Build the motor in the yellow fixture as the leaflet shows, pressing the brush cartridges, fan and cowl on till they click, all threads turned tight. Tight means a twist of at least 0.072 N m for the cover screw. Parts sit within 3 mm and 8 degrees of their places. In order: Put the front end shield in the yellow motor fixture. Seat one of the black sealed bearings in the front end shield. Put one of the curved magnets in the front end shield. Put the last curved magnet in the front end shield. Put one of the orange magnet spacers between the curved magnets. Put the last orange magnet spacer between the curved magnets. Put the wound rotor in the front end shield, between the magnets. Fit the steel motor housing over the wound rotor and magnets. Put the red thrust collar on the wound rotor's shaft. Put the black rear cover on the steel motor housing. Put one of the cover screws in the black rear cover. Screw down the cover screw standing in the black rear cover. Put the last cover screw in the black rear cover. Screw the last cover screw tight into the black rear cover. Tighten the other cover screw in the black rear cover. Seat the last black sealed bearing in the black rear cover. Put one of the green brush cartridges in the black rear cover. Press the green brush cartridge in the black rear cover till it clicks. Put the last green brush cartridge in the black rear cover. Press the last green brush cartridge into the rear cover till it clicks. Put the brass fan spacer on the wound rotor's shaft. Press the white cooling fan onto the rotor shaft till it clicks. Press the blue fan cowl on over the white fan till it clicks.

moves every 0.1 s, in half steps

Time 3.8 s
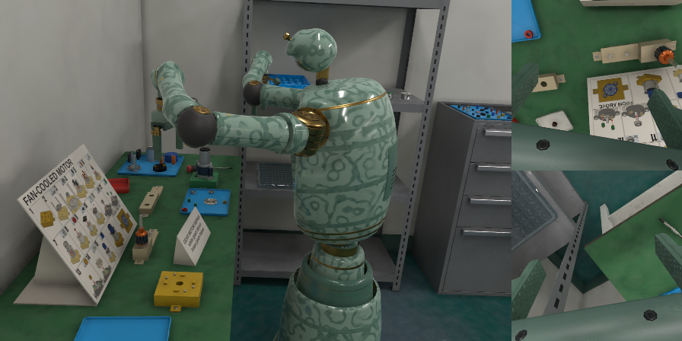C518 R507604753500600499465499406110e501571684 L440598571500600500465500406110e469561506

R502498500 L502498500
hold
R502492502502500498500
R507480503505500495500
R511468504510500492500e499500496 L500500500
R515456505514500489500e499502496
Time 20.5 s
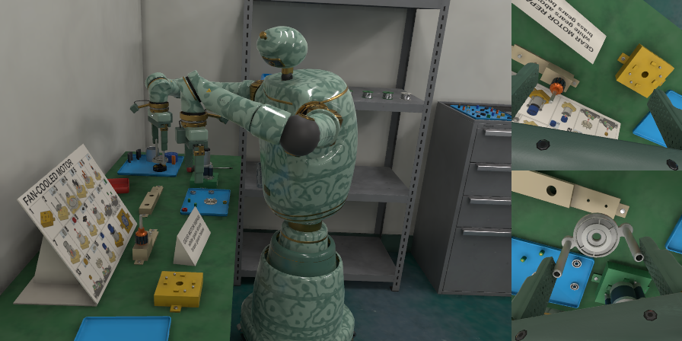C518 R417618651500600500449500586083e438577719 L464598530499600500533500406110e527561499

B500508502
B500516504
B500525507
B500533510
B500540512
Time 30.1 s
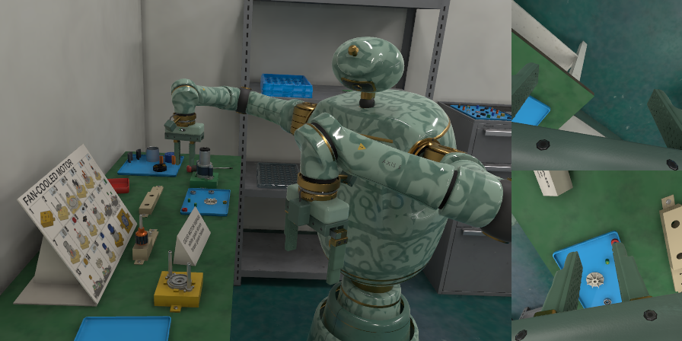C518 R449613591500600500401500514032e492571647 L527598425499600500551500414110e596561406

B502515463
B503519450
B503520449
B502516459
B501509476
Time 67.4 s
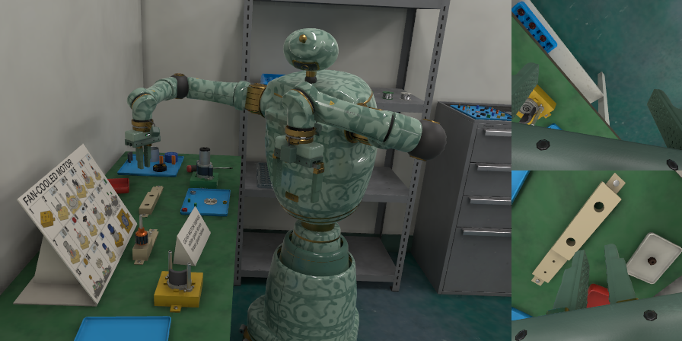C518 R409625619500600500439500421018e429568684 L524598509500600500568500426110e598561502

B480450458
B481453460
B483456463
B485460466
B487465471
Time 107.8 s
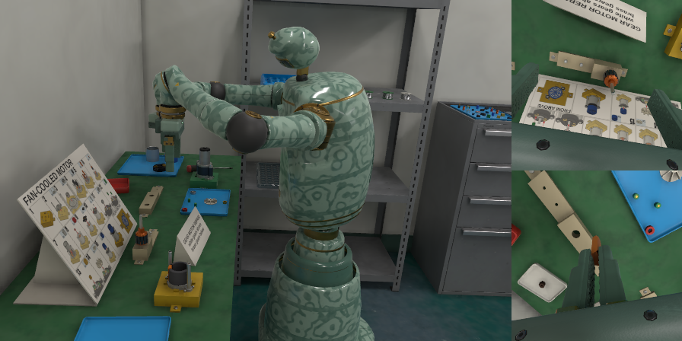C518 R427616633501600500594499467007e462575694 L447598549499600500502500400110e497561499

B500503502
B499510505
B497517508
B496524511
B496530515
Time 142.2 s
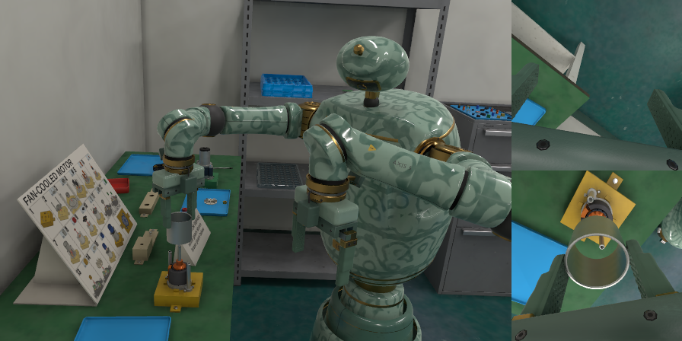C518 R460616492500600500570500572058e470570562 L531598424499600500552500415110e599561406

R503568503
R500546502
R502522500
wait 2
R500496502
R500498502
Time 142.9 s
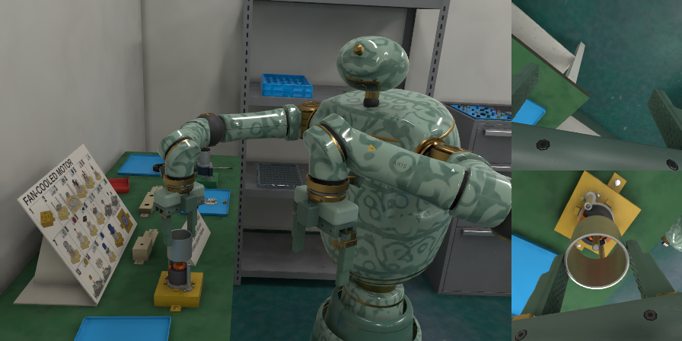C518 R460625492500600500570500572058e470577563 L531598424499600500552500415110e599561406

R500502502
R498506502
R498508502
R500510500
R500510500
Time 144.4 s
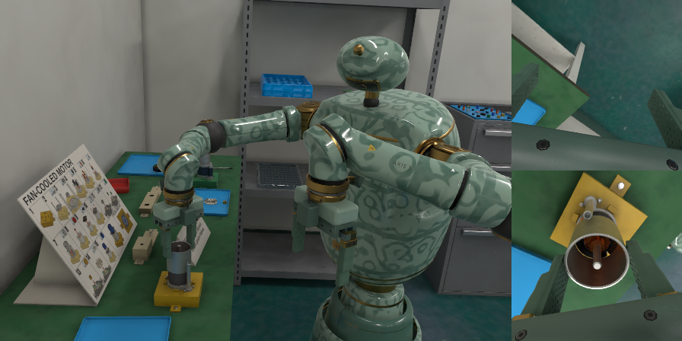C518 R460634492500600500570500572058e470582563 L531598424499600500552500415110e599561406

R500508500
R500508500
R502508502
R502510502
R500510502
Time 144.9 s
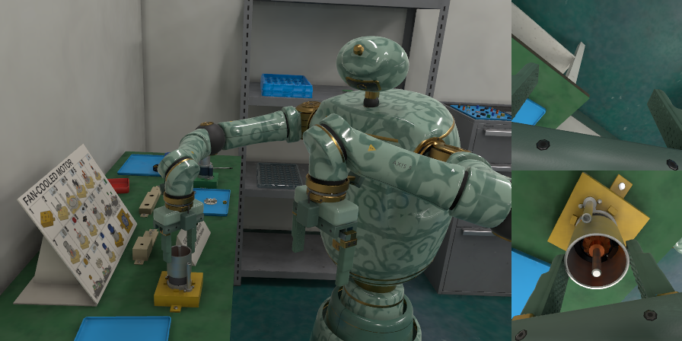C518 R460637492500600500570500572058e470584563 L531598424499600500552500415110e599561406

R500510500
R500508500
R502508502
R502510502
R500510502
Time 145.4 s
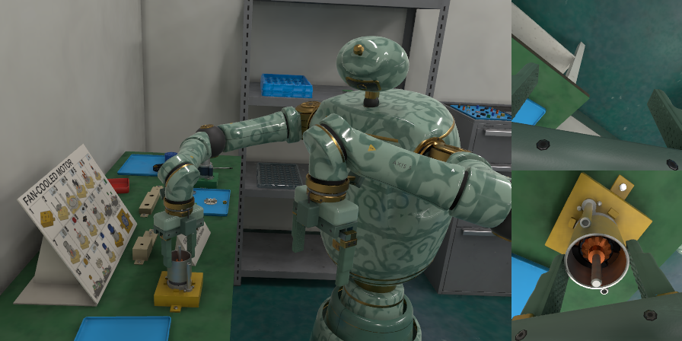C518 R460640492500600500570500571058e470585563 L531598424499600500552500415110e599561406

R500510500
R502508500
R502508500
R500506502
R500504502
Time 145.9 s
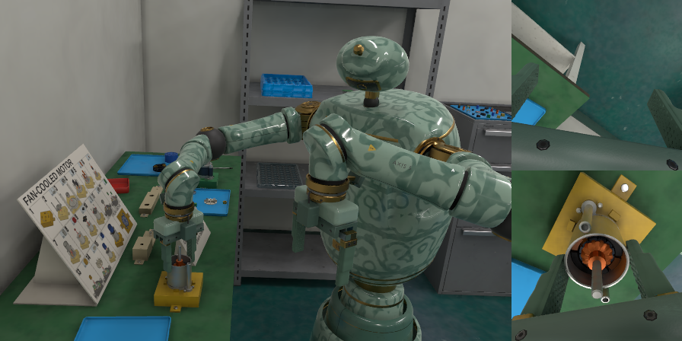C518 R460643492500600500570500571058e471587563 L531598424499600500552500415110e599561406

R500502502
hold
hold
R502500500500500500510
R502500500500500500508
hold
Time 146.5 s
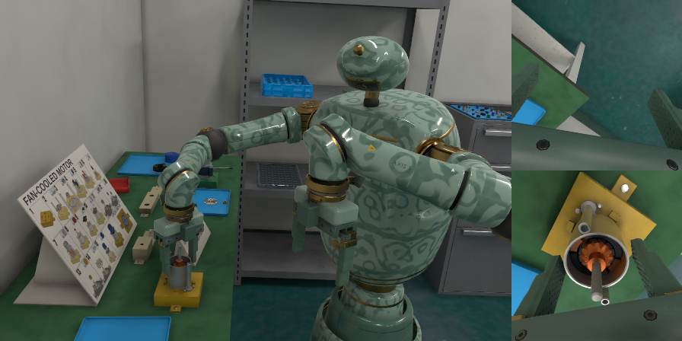C518 R460643492500600500570500572067e471587563 L531598424499600500552500415110e599561406

hold
R500492502
R500478502
R500460500
R500450500
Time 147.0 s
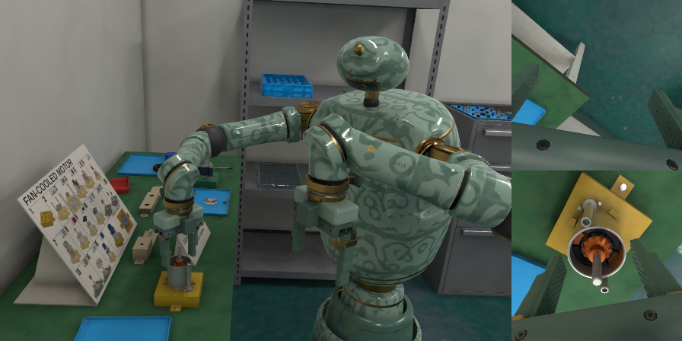C518 R460638492500600500570500572066e470585563 L531598424499600500552500415110e599561406

R500434502
R499412506
R497410533500494500496
R492432577502486500500
R485460612502480498494
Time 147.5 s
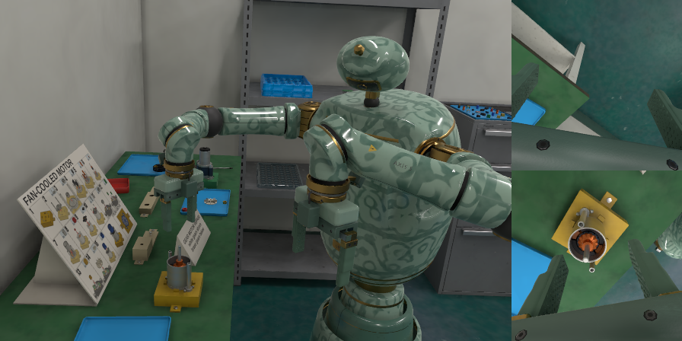C518 R459619502500600500565500576058e467573571 L532598424499600500552500415110e599561406

R484480626500476498500
R485492630500474500495
R485498632502476500500
R485500632502476498496
R485500632502476498500
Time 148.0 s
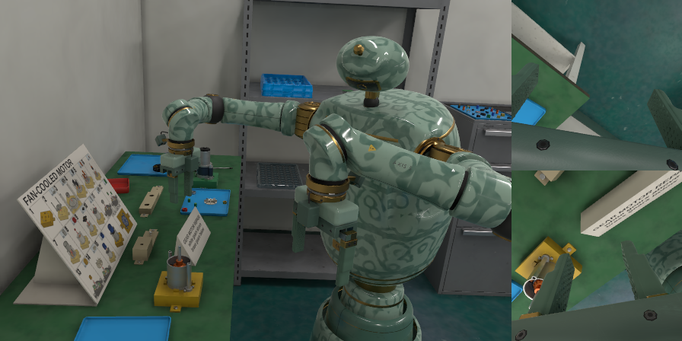C518 R454617536500600499547501588049e468571604 L531598424499600500552500415110e600561406

R485500630502474500496
R485500630502474500500
R485502630502476500495
R483500630502476500500
R483502630502476498496
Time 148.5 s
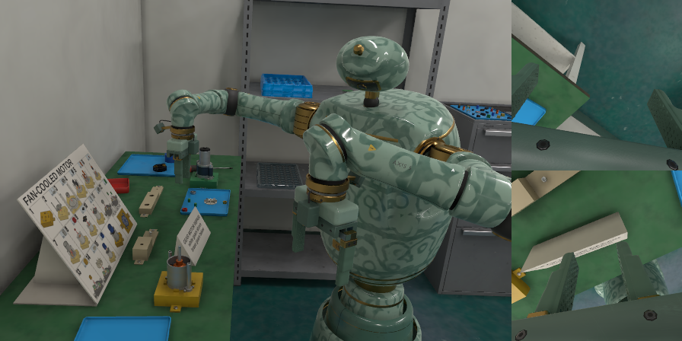C518 R450617570500600500525500597036e481570632 L531598424499600500552500415110e599561406

R485504630502476498500
R486510626502476500496
R487524619500478502500
R488544607500480500500
R489562590502484500500
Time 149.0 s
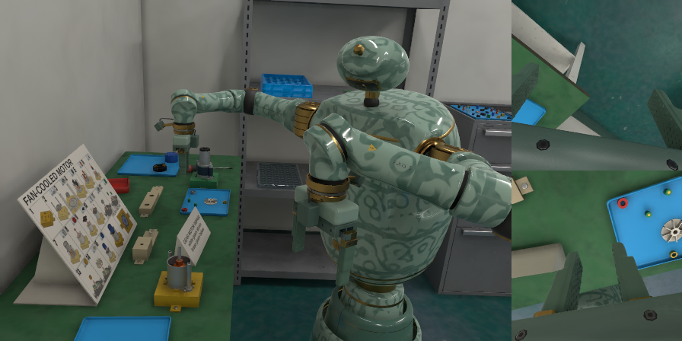C518 R447624601500600500506500600032e498572650 L532598424499600500552500415110e599561406

R490576570502488500497
R494584548500490502500
R499588533500494502500
R500590518
R500578508500498500500
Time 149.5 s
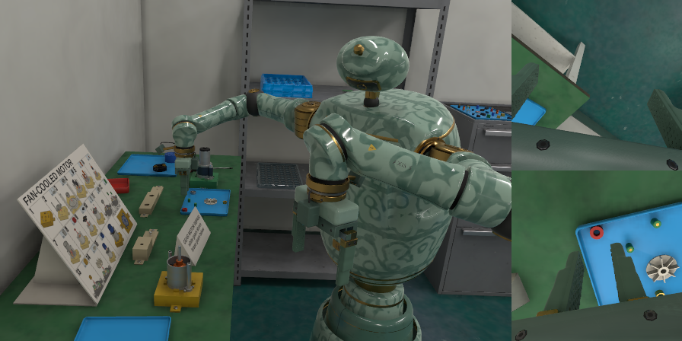C518 R445647611500600500500500600029e502574652 L532598424499600500552500415110e599561406

R501558504
R502534502
R502514500
R500502500
hold
hold
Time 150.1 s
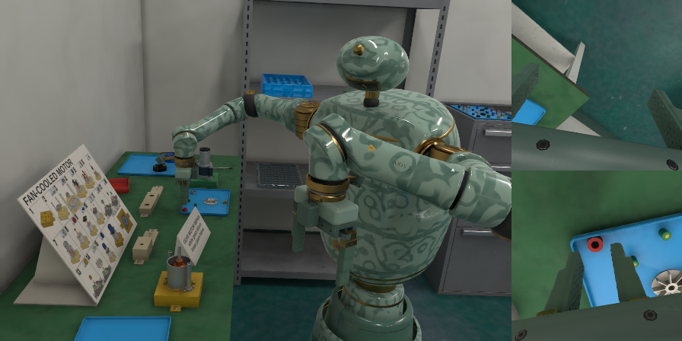C518 R445653611500600500499500600029e500574651 L531598424499600500552500415110e599561406

R504510499500500500480
R508522498500500500471
R508526498
R506524499
R502518500
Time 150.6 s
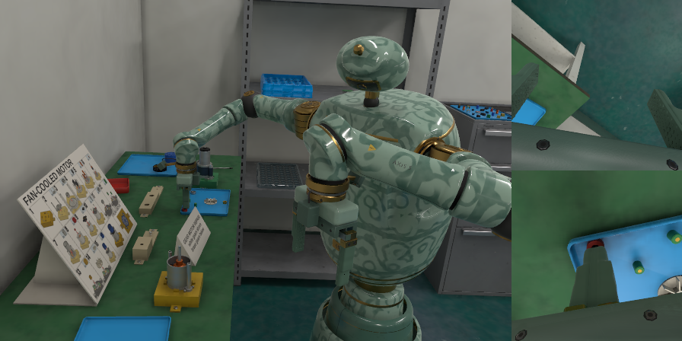C518 R447659611500600500499500600000e499575651 L531598424499600500552500415110e599561406

R502512502
R506506507
R509504512
R512504516
R512504516
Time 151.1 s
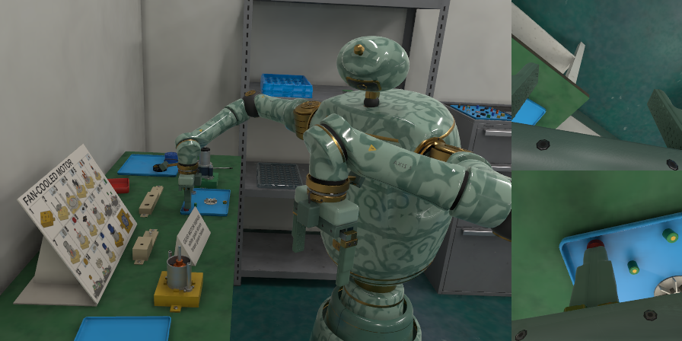C518 R448659612500600500499500600000e501575651 L532598424499600500552500415110e599561406

hold
R503502505500500500510
R501490504502500500508
R498474502502500500522
R494462499500500500500
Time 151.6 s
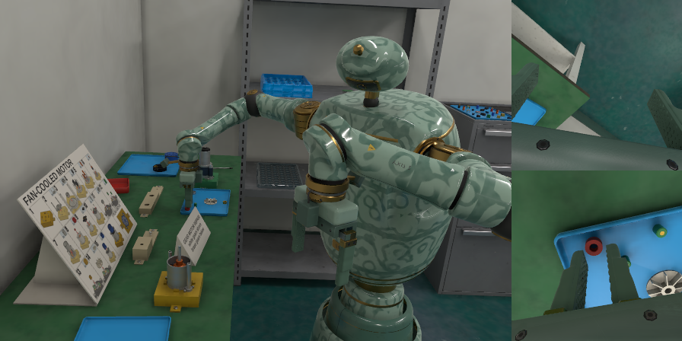C518 R448657614500600501499499600021e502574653 L531598424499600500552500415110e599561406

R492462500
R496476501
hold
hold
R500500500
R500502500
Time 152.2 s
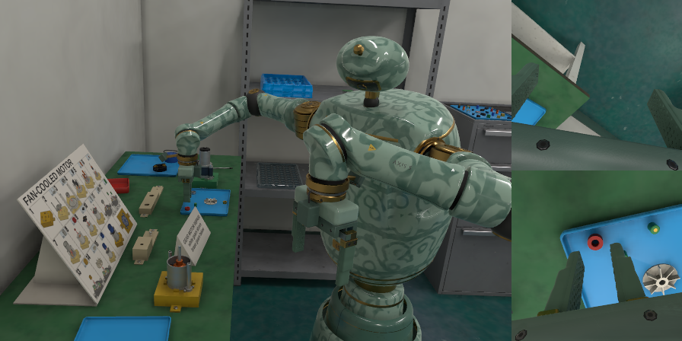C518 R447652614500600500499500600028e503574653 L531598424499600500552500415110e599561406

R500508500
R500518500
R500528500
R500534500
R500530498
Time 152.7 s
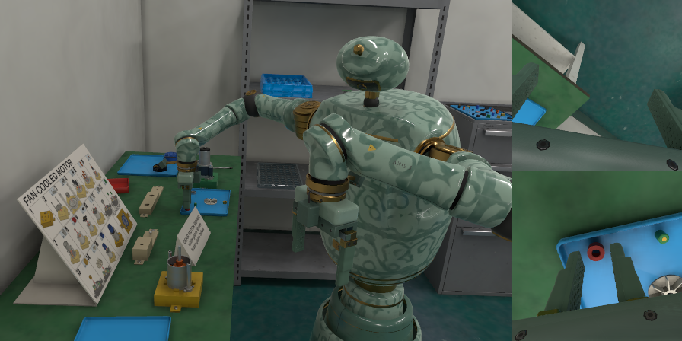C518 R447658613500600500499500600028e501574652 L531598424499600500552500415110e599561406

R502524500
hold
hold
hold
R500500500
R500500500500500500486
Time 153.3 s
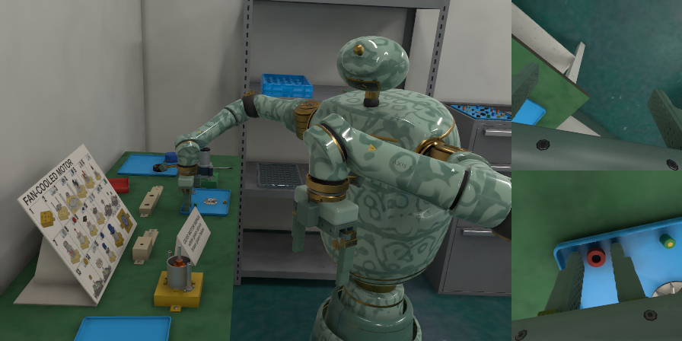C518 R447661613500600500499500600028e500575651 L531598424499600500552500415110e599561406

hold
hold
hold
R500496500500500500496
R500480500
R502458500
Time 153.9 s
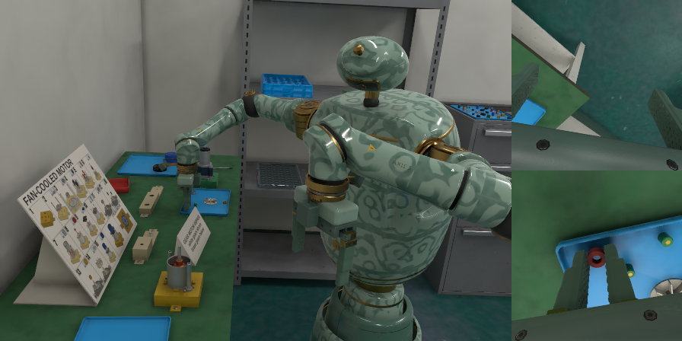C518 R447658613500600500499500600017e501575651 L531598424499600500552500415110e599561406

R502428500
R500402500e522492516
R500382498e519494514
R500374492e509494506
R504380462e488494492
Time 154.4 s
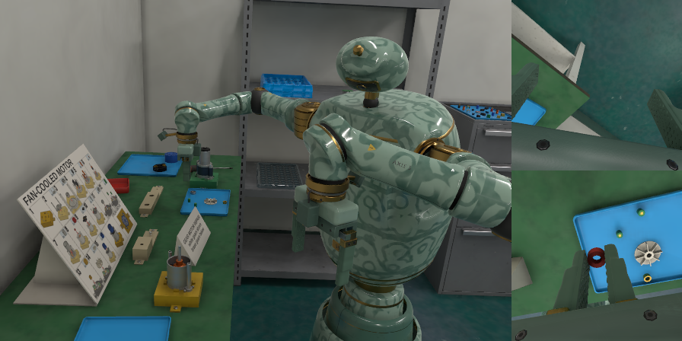C518 R447630612499600500499500600017e506573655 L531598424499600500552500415110e599561406

R509400428
R512430395
R513458377
R515480368
R516492366e426494430
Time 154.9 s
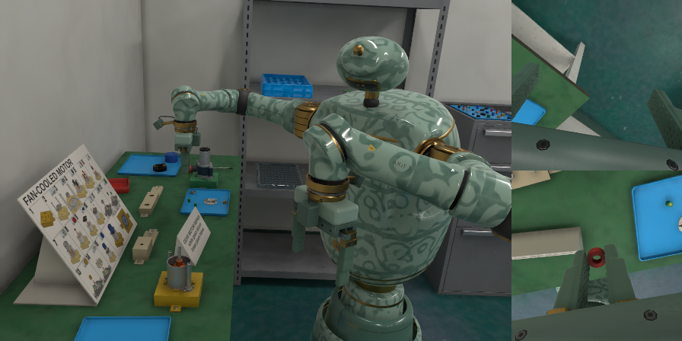C518 R450617582500600501499499600017e491572644 L531598424499600500552500415110e599561406

R516498366e428492419
R515498368
R517500368
R516500366
R516500364
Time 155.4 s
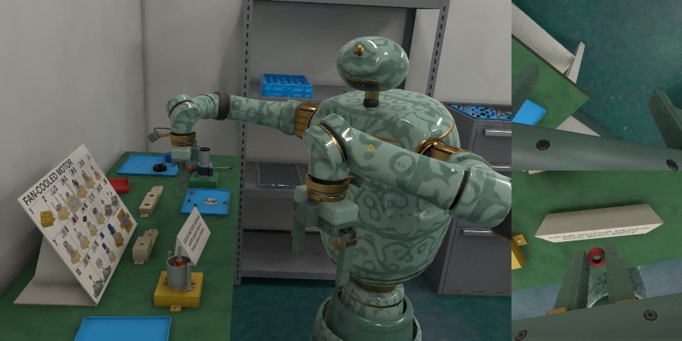C518 R454617547501600501499499600017e473571619 L531598424499600500552500415110e599561406

R514500366
R514500366498500502500
R515500368
R515502370
R514506374
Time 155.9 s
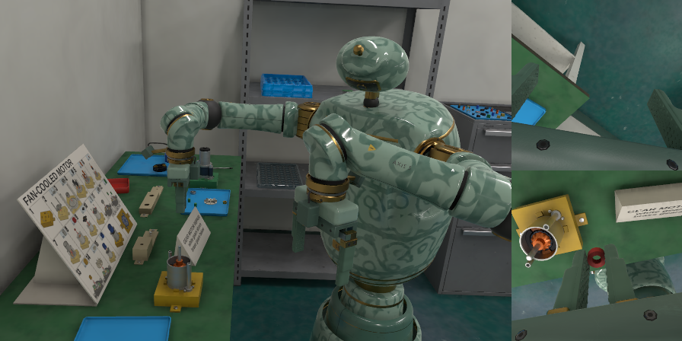C518 R458617512500600501499499600017e466571586 L531598424499600500552500415110e599561406

R511512381
R512518393
R508526425
R503530458
R499520486
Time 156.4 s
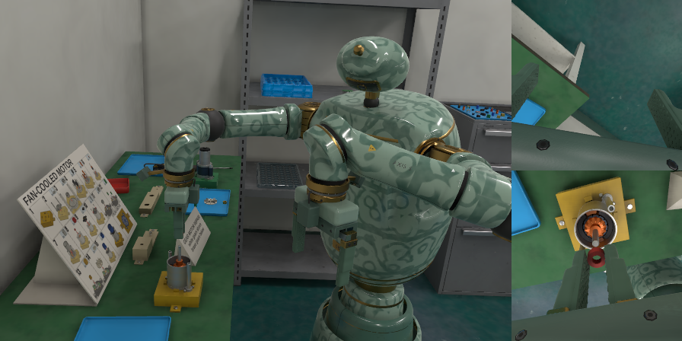C518 R460622492500600501499499600017e469573563 L532598424499600500552500415110e599561406

hold
hold
R500500502
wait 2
R500502500
R500506502
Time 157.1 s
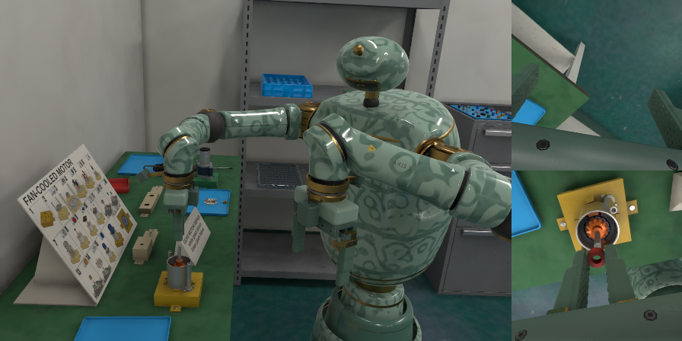C518 R460624492500600500499500600017e469574563 L532598424499600500552500415110e599561406

R500510502
R500510502
R500510502
R500510502
R500510502
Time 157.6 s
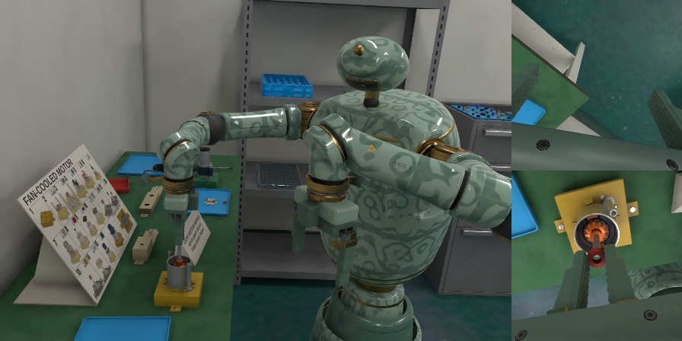C518 R460627492500600500499500600017e469576563 L531598424499600500552500415110e599561406

R502510500
R502510500
R502510502
R500512502
R500512502
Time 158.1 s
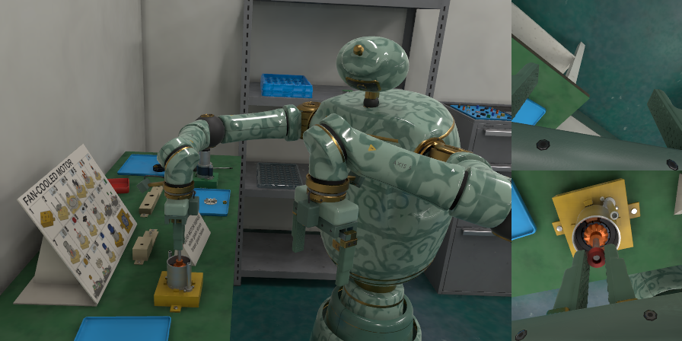C518 R460630492500600500499500600017e469578563 L531598424499600500552500415110e599561406

R500510500
R500508500
R502510500
R502510502
R500510502
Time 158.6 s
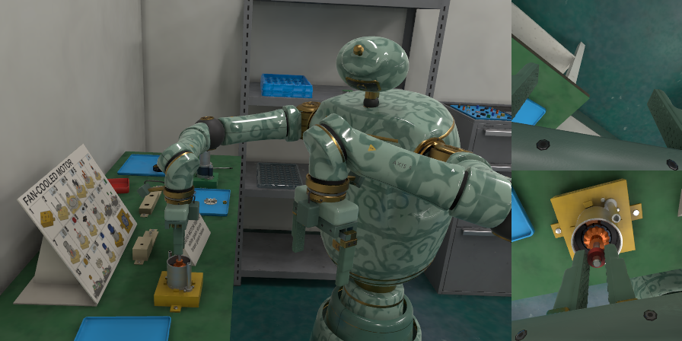C518 R460633492500600500499500600017e470579563 L531598424499600500552500415110e599561406

R500510502
R500510500
R500510500
R502510500
R502510502
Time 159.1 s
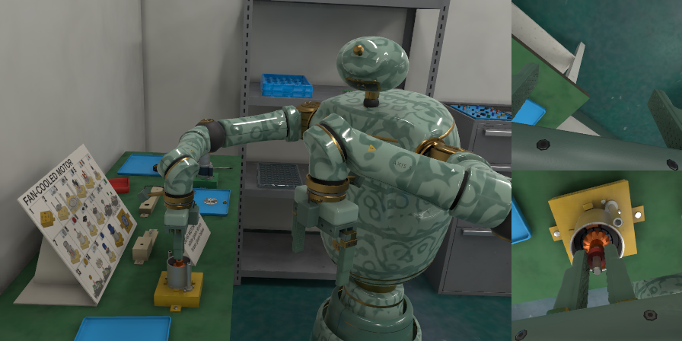C518 R460636492500600500499500600017e470581563 L531598424499600500552500415110e599561406

R502510502
R500510502
R500510500
R500508500
R500506500
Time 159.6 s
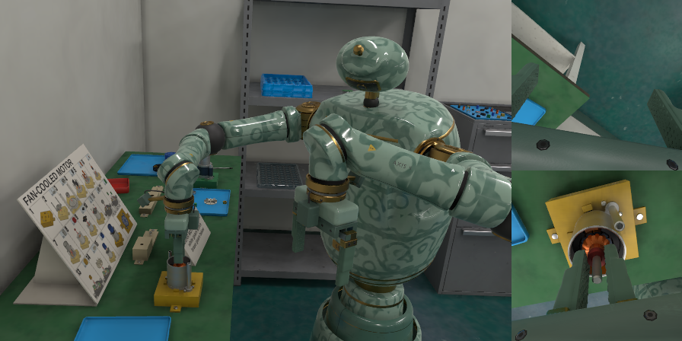C518 R460638492500600500499500600017e470583563 L531598424499600500552500415110e599561406

hold
R500502502
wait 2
R500502502500500500510
R500502500500500500509
hold
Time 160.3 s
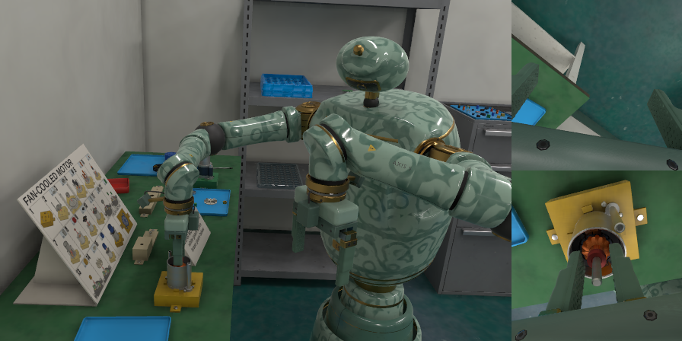C518 R460639492500600500499500600026e470583563 L531598424499600500552500415110e599561406

hold
R502494502
R502482502
R500468502
R500454500
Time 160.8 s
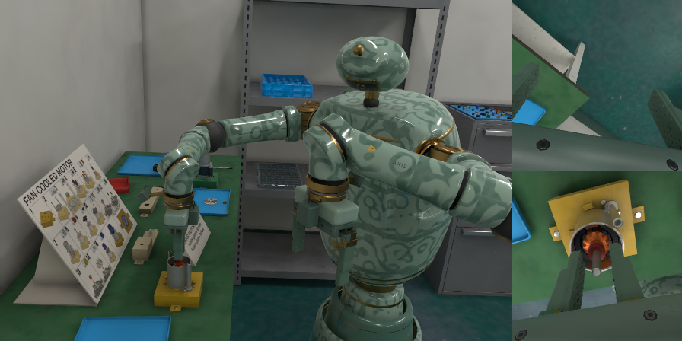C518 R460635492500600500499500600026e470581563 L531598424499600500552500415110e599561406

R500442502502502500506
R493426504500512500500
R482422510500526500518
R467442519500548500500
R458468525500566500516
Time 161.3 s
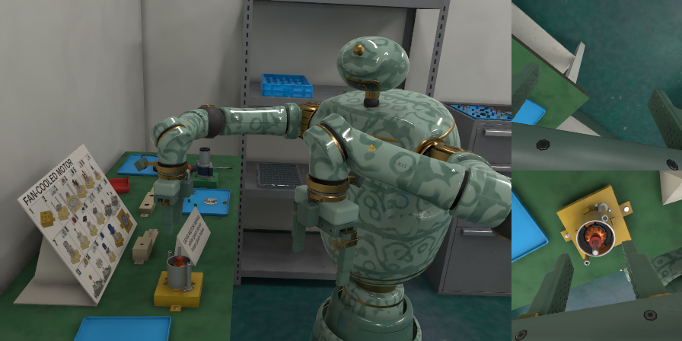C518 R456619494500600500518500598050e469571564 L532598424499600500552500415110e599561406

R452486526500574500500
R454492524500568502506
R467498519500550502500
R480500512500532500500
hold
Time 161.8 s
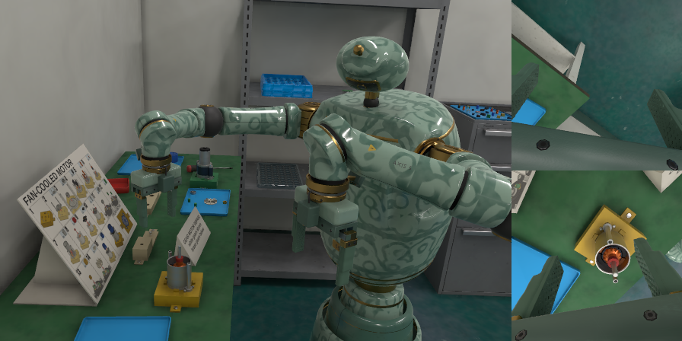C518 R446617499500600500566500575072e468572567 L531598424499600500552500415110e599561406

R498498502500504500500
hold
hold
hold
B501495495
B503486486
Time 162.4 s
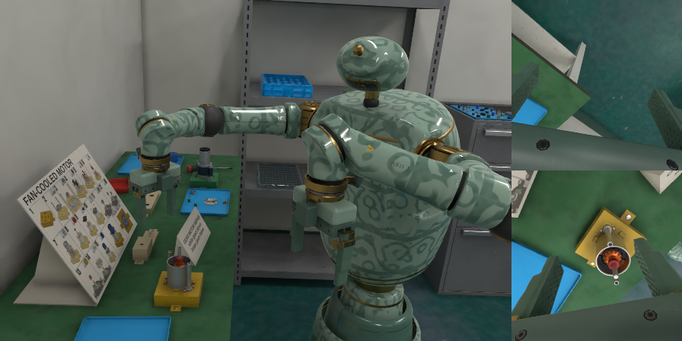C518 R445617501500600501567500574072e468572569 L530598425499600500551501414110e598561407

B506476477
B507467468
B508458460
B510451452
B511445446
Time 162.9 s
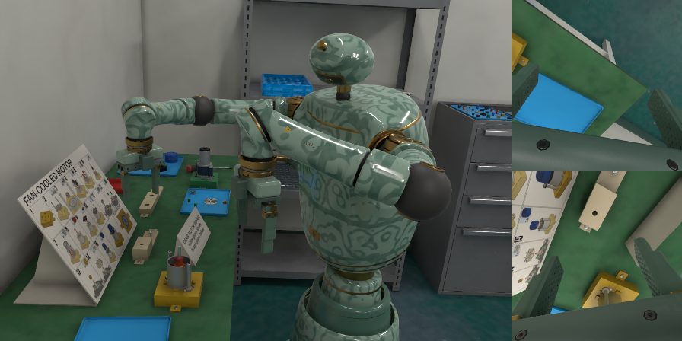C518 R426617540500600500577500564072e459572599 L499598452499600500539501408110e568561422

B512439440
R500500502 B512434436
B512432434
B512431433
B513431433
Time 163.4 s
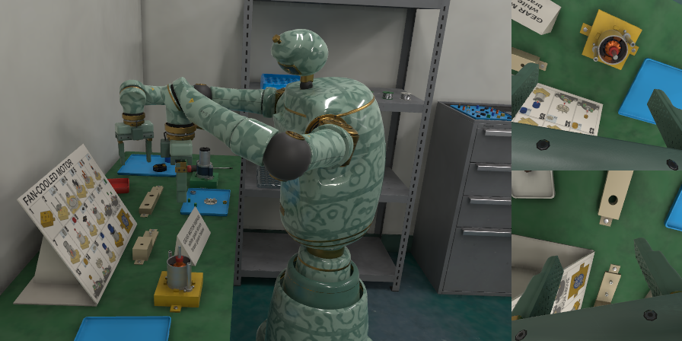C518 R408617602500600500589500546072e453572657 L460598500500600500518500402110e517561460

B512432434
B512434436
B511438440
B511445446
B510451452
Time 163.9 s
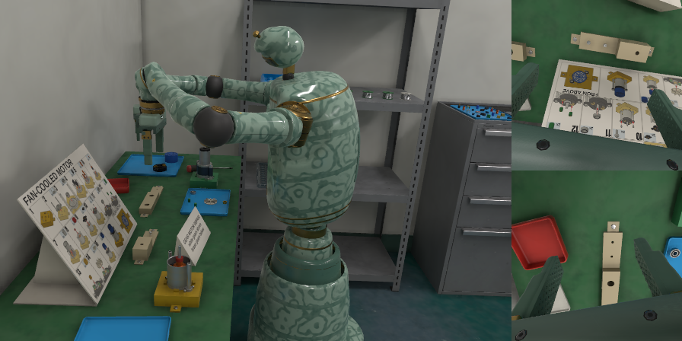C518 R404617676500600500597500523072e460572714 L430598565500600500493500400110e478561507

B509459459
B507467467
B505475476
B503485486
B501494494
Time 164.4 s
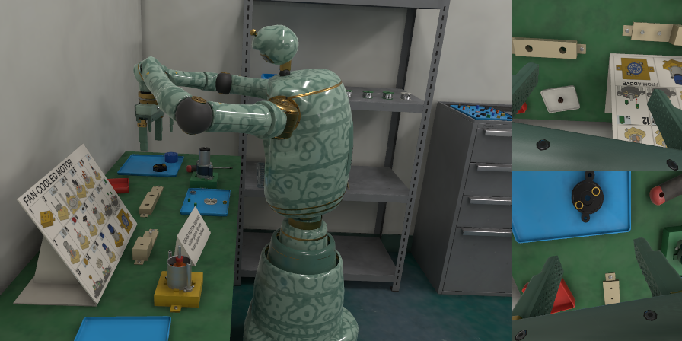C518 R407617704500600500599500514072e468572740 L423598591500600500484500401110e464561532

hold
hold
hold
hold
hold
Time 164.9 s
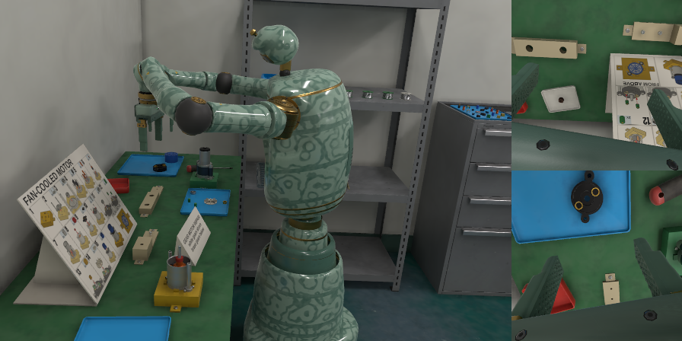C518 R407617703500600500599500514072e469572740 L423598590500600500484500401110e463561532

hold
R499510504500506500500
R498524509500512500500
R493548516500522500500
R490566522500528502500
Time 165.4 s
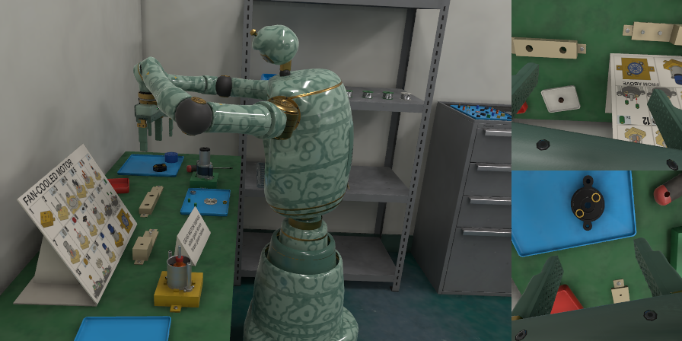C518 R406625706501600500600499502072e469575741 L423598590500600500484500401110e463561532

R491582524500532502500
R490588522500532500500
R494588518500526500500
R494580511500518502500
R497560507500510502500
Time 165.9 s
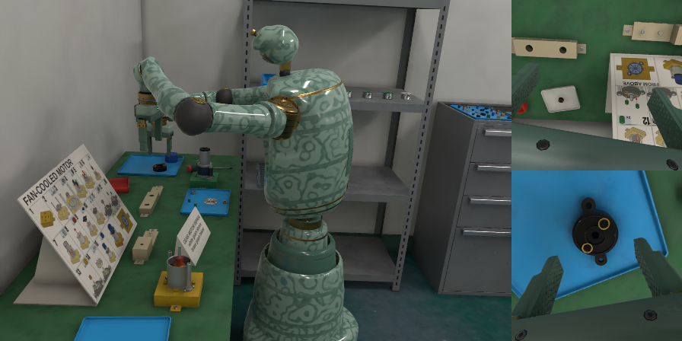C518 R404645710500600500598500480072e470589740 L423598590500600500484500401110e463561532

R500540502
R502520500
hold
hold
R500508500
R500522502
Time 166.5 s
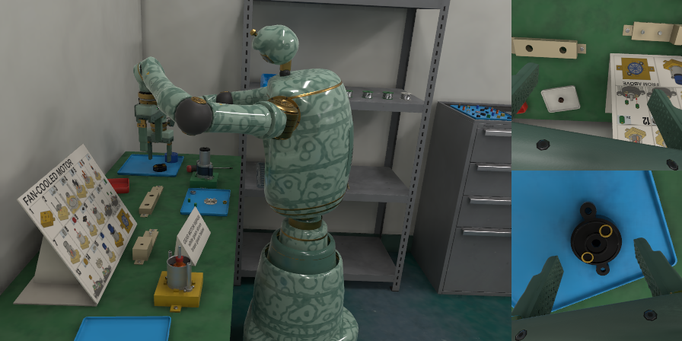C518 R404651711500600500598500478072e470592739 L423598590500600500484500401110e463561532

R500534500
R500538500
R502534500
R502526502
R500512500
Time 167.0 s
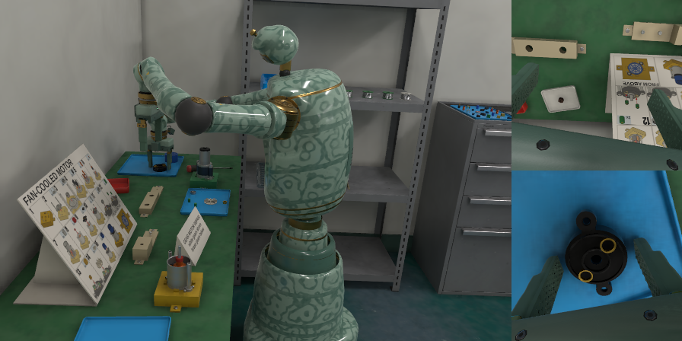C518 R404660711500600500598500478072e471597737 L423598590500600500484500401110e463561532

hold
hold
hold
R502500500500502500481
hold
R500498500500500500500
